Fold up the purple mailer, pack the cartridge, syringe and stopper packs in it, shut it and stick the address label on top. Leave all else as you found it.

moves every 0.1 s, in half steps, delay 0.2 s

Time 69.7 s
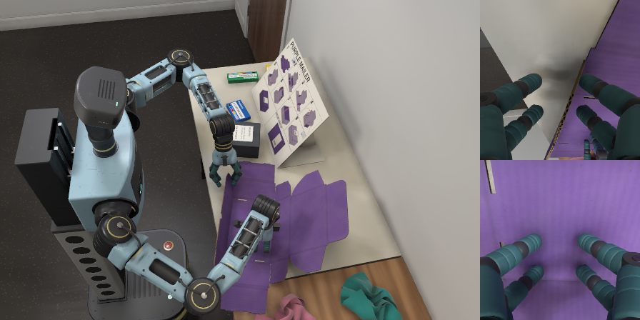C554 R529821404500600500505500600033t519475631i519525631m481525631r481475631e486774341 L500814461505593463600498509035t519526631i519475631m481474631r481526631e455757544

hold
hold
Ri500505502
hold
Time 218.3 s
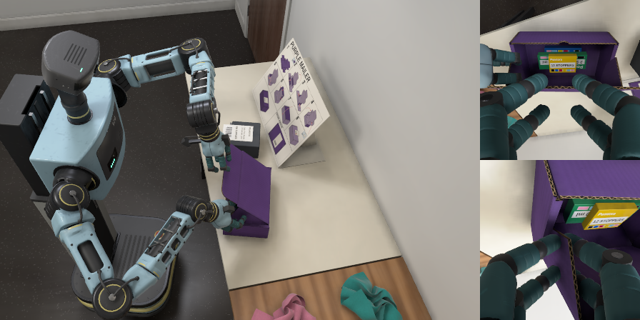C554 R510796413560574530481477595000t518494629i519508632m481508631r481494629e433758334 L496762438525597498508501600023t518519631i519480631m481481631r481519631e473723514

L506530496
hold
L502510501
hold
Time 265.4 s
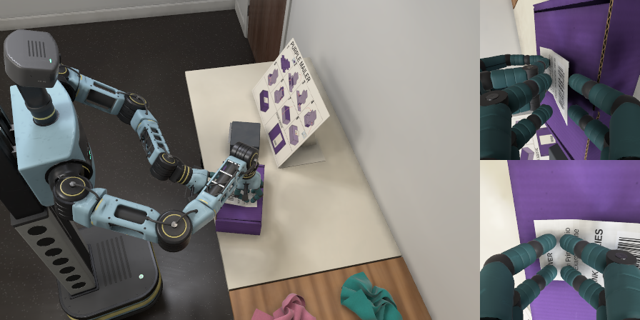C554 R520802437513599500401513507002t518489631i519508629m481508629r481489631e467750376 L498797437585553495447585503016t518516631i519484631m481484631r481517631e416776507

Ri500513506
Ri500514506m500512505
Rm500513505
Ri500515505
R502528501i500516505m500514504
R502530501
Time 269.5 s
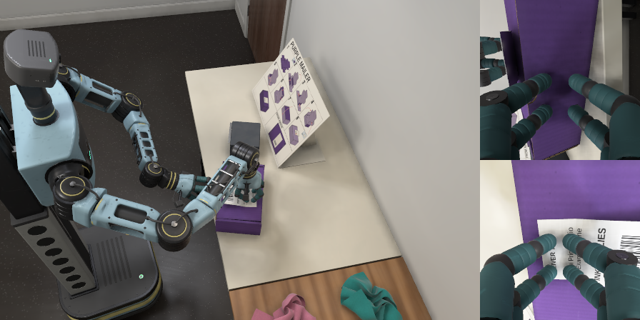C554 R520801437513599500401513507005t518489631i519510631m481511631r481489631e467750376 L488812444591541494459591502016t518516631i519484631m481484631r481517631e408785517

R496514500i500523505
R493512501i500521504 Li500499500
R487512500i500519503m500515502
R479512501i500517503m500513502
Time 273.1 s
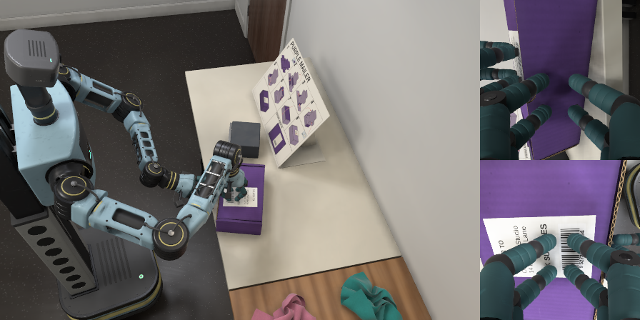C554 R507801438511599499401511507009t518489631i519515632m481512632r481489631e465751371 L488812444591541494459591502018t518516631i519482632m481484631r481517631e408785517

R540512495i500496501
R540510495 Li500501500
R538510496i500495501
R535510497
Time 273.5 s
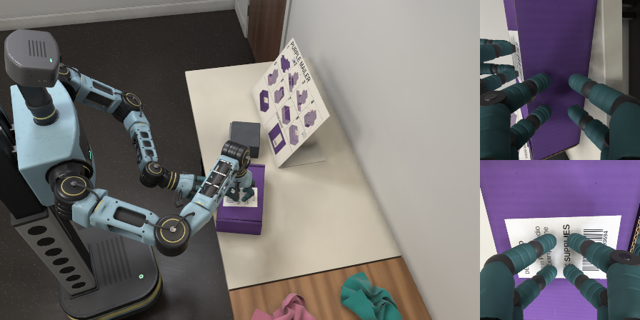C554 R513801437511599499401511507009t518489631i519514632m481511631r481489631e466751373 L488812444591541494459591502017t518516631i519483631m481484631r481517631e408785517

R528510498i500496500
hold
hold
R505510498
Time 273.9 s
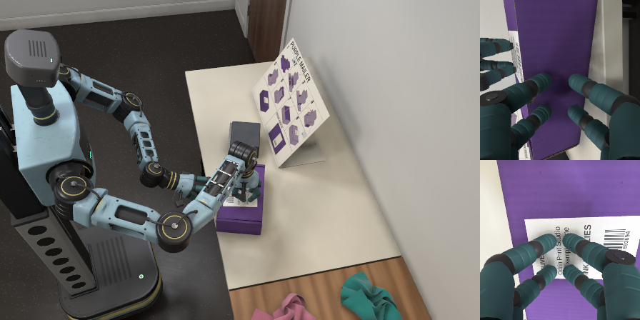C554 R518801437511599499401511507005t518489631i519510632m481511631r481489631e467751376 L489812444591541494459591502016t518516631i519484631m481484631r481517631e408785517

Ri500500501
hold
R504508497t500495500i500505500m500505500r500495500
R504498497t500483500i500520500m500517500r500483500
R504482495i500524500
R505460485i500525500m500516501
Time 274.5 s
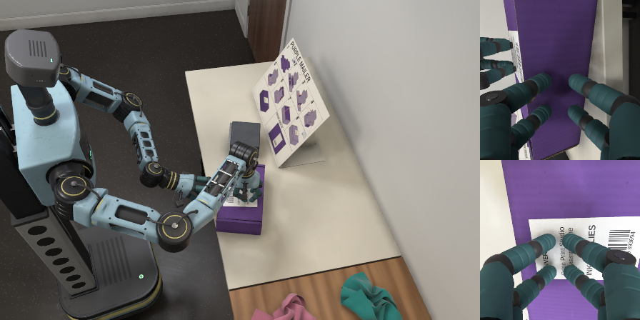C554 R519801437512599500401512507008t518487631i519511631m481512631r481487631e467751376 L489812444591541494459591502016t518516631i519484631m481484631r481517631e408785517

R508438470i500517499r500494500 L497498501
R512426444i500502500m500503500 L502498501
R517426419i500495500 L511498501
R515434396 L521498499
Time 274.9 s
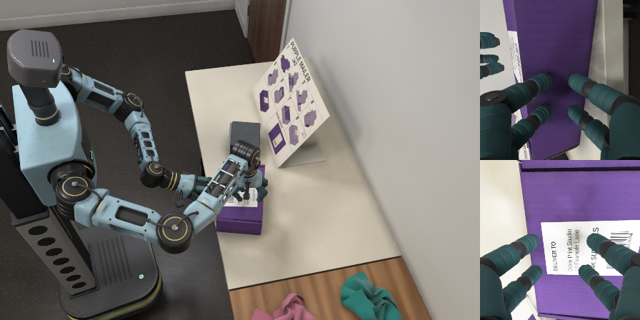C554 R520795434512599500401512507046t518472631i519535631m481528631r481473631e467749374 L489813444591541494459591502016t518516631i519484631m481484631r481517631e408785517

R506446383i500495500 L527498500501502498500
R493458377 L524496501
R484464372 L517494502
R478468371 L499490502
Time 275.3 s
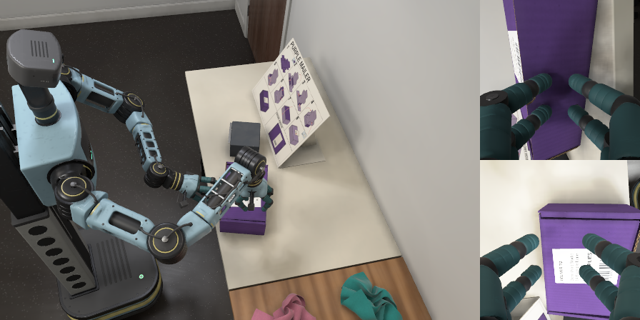C554 R523785417513599500401512507041t518472631i519529631m481528631r481472631e464745365 L493813444591541494459591503016t518516631i519484631m481484631r481517631e409784516

R477470373 L479484506500500500500
R478476389 L473476524500500504500
R483480412 L479466548501500512500e501484549
R489488446 L493460574500500518500e502472563
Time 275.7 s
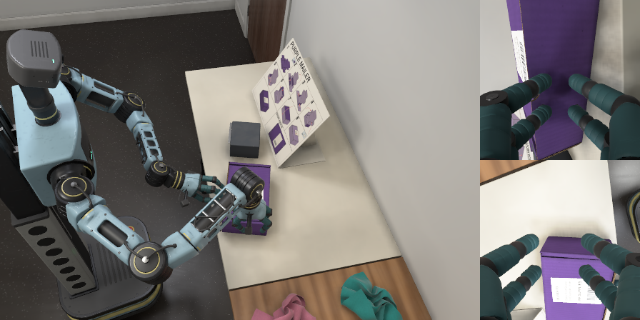C554 R520780396513599501401513507040t518472631i519528631m481528631r481472631e455743351 L492811444591541494459591503016t518516631i519484631m481484631r481517631e409784516

R493492472 L505454589500500522500e503460571
L513450597501498525500e502456570
L517444597503498526500e503450566
L522438595503500526500
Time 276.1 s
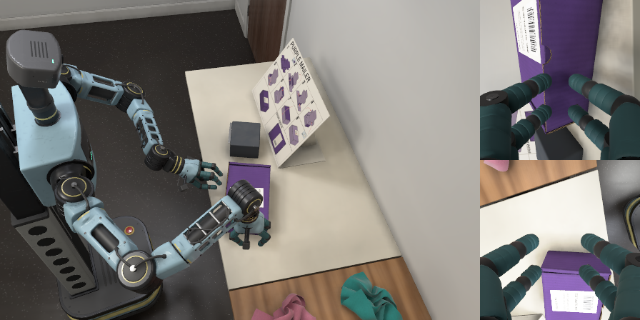C554 R519778387512599500401512507040t518472631i519528631m481528631r481472631e450742345 L491805456587550494451587503016t518516631i519484631m481484631r481517631e409780526

L529434592503500526500
L531432591503500526500
L532432589503500526500
L533430587501500525500
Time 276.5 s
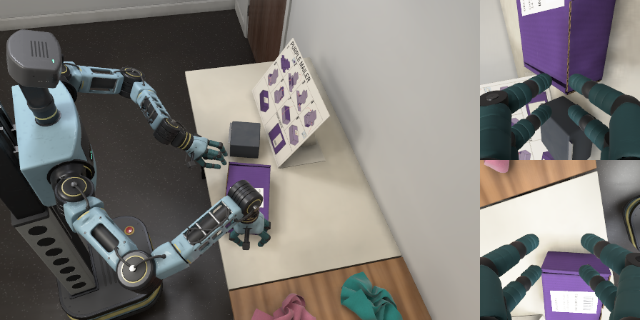C554 R519778386512599500401512507040t518472631i519528631m481528631r481472631e450741345 L495795471578562495438579504016t518516631i519484631m481484631r481517631e409772536

L534432586501500525500
L528440571501500521500
L521454557501500516500
L512470535
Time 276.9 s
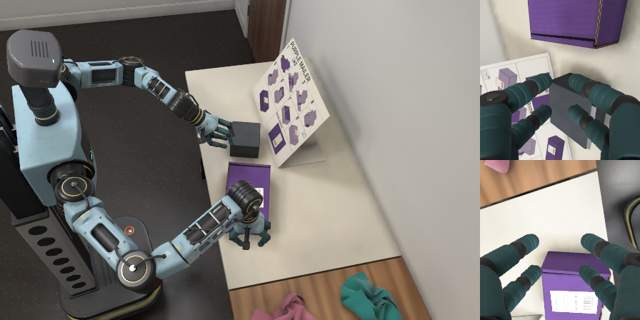C554 R519778386512599500401512507040t518472631i519528631m481528631r481472631e450741345 L501785485569572495428569505016t518516631i519484631m481484631r481517631e411763541

hold
hold
L496498503
hold
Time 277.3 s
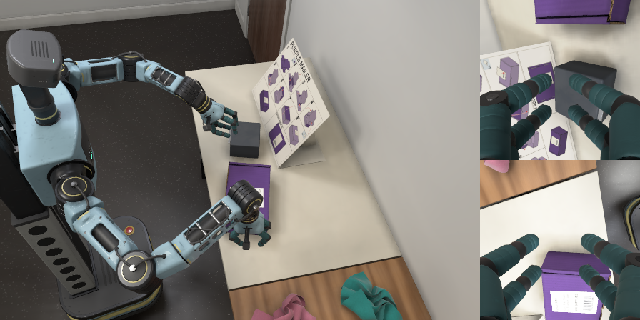C554 R519778386512599500401512507040t518472631i519528631m481528631r481472631e450741345 L503780491565576495424565506016t518516631i519484631m481484631r481517631e412759542

hold
hold
hold
L495498502
L493498501
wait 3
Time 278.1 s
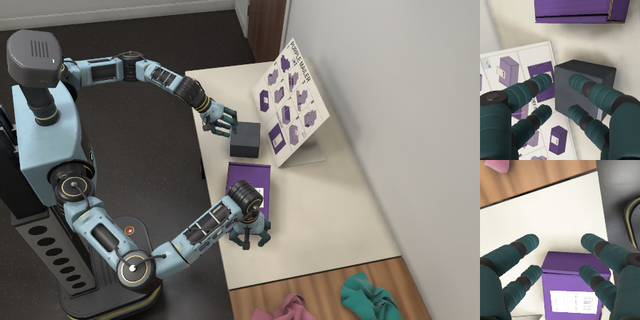C554 R519778386512599500401512507040t518472631i519528631m481528631r481472631e450741345 L502780491565576495424565506016t518516631i519484631m481484631r481517631e412759543

Lt500501500i500498500m500499500r500501500
Lt500512500i500488500m500488500r500511500
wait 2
Lr500505500
hold
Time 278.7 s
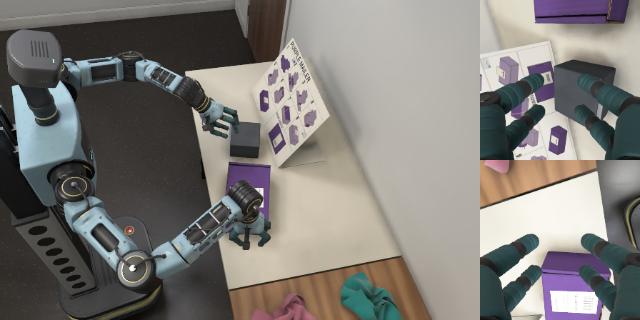C554 R519778386512599500401512507040t518472631i519528631m481528631r481472631e450741345 L502780491565576495424565506035t518526631i519475631m481475631r481525631e411759543

hold
hold
hold
hold
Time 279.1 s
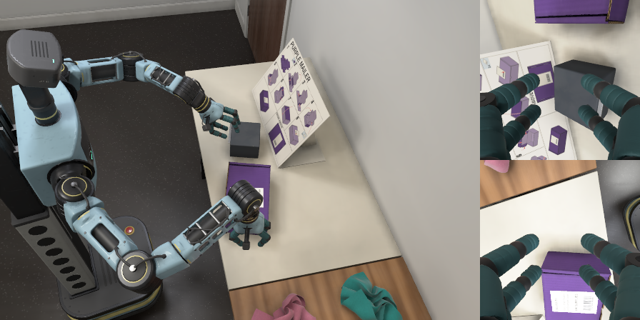C554 R519778386512599500401512507040t518472631i519528631m481528631r481472631e450741345 L502780491565576495424565506039t518528631i519472631m481472631r481528631e411759543

hold
hold
hold
hold
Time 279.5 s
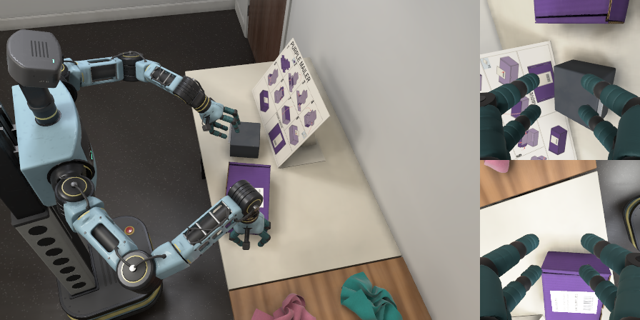C554 R519778386512599500401512507040t518472631i519528631m481528631r481472631e450741345 L502780491565576495424565506040t518528631i519472631m481472631r481528631e411759543

done
